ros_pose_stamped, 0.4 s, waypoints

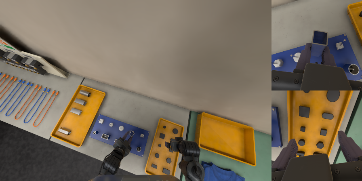R 139 -249 172, 0 0 -100, 0 -100 0, 94. L 190 46 169, 62 -35 -71, -65 -73 -21, 27. Base. Head 0 69. Camera 216 0 940, 36 0 -93, 0 -100 0
right_pose: {position: {x: 0.1393, y: -0.2495, z: 0.1725}, orientation: {x: -1.000, y: 0.000, z: 0.000, w: 0.000}}
right_gripper: {position: 0.0940}
left_pose: {position: {x: 0.1900, y: 0.0464, z: 0.1688}, orientation: {x: 0.849, y: -0.364, z: 0.380, w: 0.041}}
left_gripper: {position: 0.0273}
base: {forward: 0.0000, left: 0.0000, turn_left: 0.000}
head: {pan: -0.001, tilt: 1.201}

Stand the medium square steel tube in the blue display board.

right_pose: {position: {x: 0.1395, y: -0.2495, z: 0.1725}, orientation: {x: -1.000, y: 0.000, z: 0.000, w: 0.000}}
left_pose: {position: {x: 0.1702, y: -0.0458, z: 0.1617}, orientation: {x: 0.887, y: -0.146, z: 0.433, w: 0.068}}
left_gripper: {position: 0.0000}
